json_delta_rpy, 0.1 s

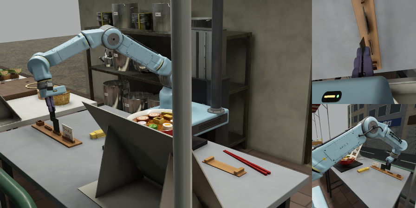R 695 -86 102, 1 34 -94, 100 -2 0, 1. Base. Camera 1310 1266 540, -64 -71 -29, -74 67 -3

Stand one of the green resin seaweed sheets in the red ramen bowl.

{"arm": {"position": {"x": -14.4, "y": 20.9, "z": 5.9}, "rotation": {"roll": 0.0, "pitch": -0.1, "yaw": -0.5}, "grip": 0.00}}
